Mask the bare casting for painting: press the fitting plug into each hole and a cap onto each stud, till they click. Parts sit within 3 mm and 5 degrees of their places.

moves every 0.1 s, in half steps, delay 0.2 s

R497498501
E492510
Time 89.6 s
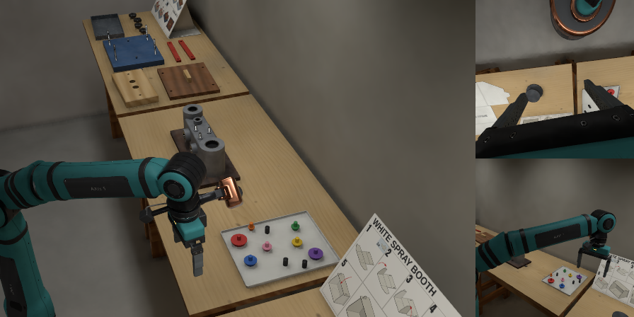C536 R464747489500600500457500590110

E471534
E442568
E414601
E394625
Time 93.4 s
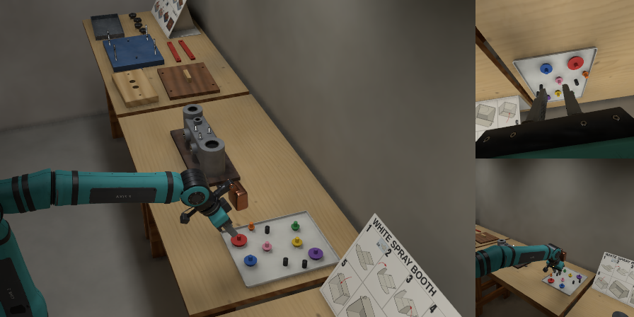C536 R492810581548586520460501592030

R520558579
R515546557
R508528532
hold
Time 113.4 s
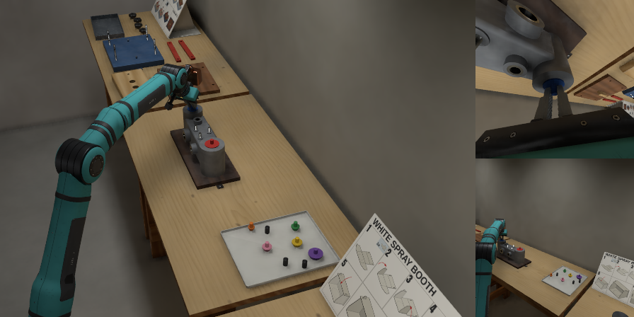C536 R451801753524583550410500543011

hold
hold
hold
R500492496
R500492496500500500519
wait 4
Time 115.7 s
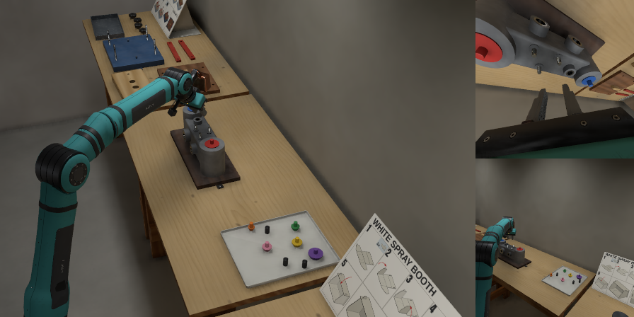C536 R463790713531583546417500556030

R560512358499524498500
R559514359499526498500
R561518362499526498500
R562520363500526500500
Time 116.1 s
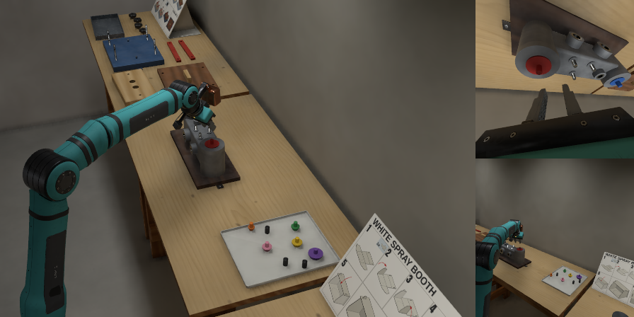C536 R473792690537583542425500566030

R561522362500526500500
R562522363499526499500
R561524362499526499500
R564526364498526499500
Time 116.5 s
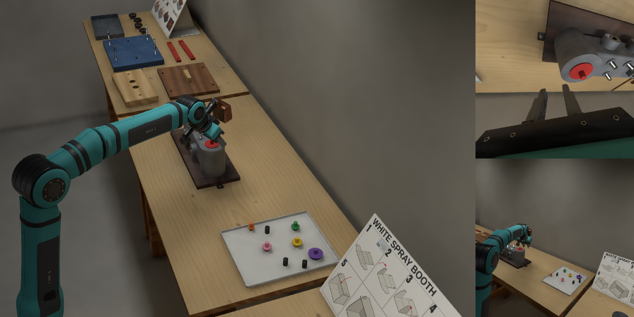C536 R482796672542583537434499575030

R565526364500526500500
R563528364500526500500
R563530366498526499500
R564530365498526499500
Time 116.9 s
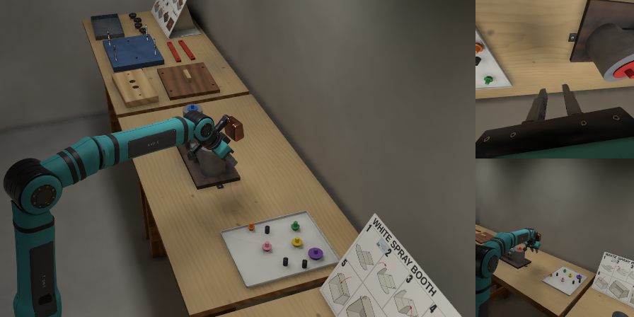C536 R492801650546583531445499584030

R565532366498526499500
R565534367498526499500
R566534367498526499500
R566536370498524499500
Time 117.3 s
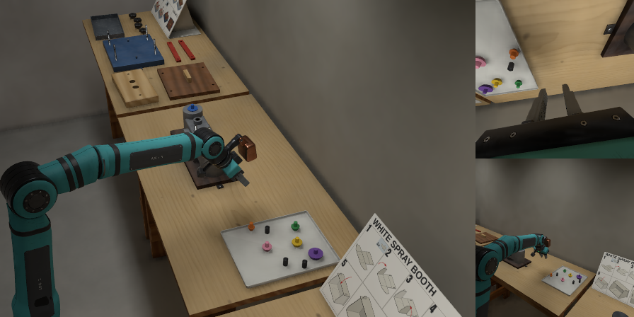C536 R504807626551583523459499591030

R565538369500524500500
R565538371500522500500
R565538370498522499500
R566542372498520499500
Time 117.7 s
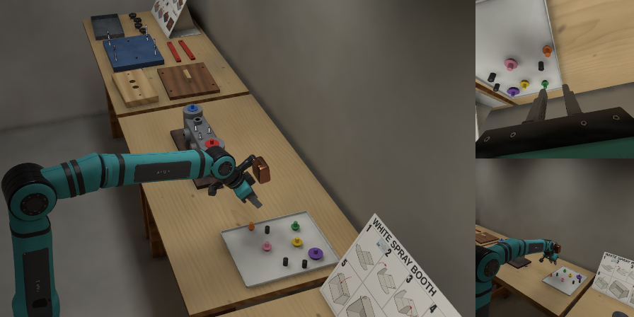C536 R513812608553583518470499595030

R566544373
R565544374498510500500
R561544381
R555544392
